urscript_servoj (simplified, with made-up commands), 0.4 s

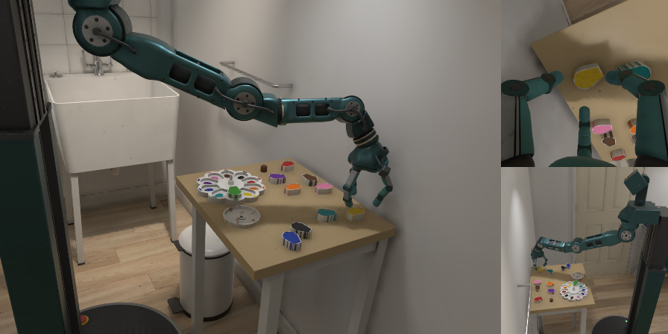R joints 11 60 34 -19 -59 -149, 701 -154 860, 0 0 -100, -79 61 0, 68, tips 0 -42 152, 37 21 152, -37 21 153. Torso joints 613. Base. Camera 127 -958 1344, 28 87 -41, 96 -28 7
servoj([0.1942, 1.0457, 0.5976, -0.3394, -1.0272, -2.5958])
rq_move(137)
set_thumb([0.000, -0.042, 0.152])
set_index([0.037, 0.021, 0.152])
set_middle([-0.037, 0.021, 0.153])
set_torso([0.613])
set_base([0.000, 0.000, 0.0000])

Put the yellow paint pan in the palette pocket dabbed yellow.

servoj([0.1943, 1.0418, 0.6339, -0.3332, -1.0575, -2.6082])
set_thumb([0.000, -0.043, 0.152])
set_index([0.037, 0.022, 0.153])
set_middle([-0.037, 0.022, 0.152])
set_torso([0.588])
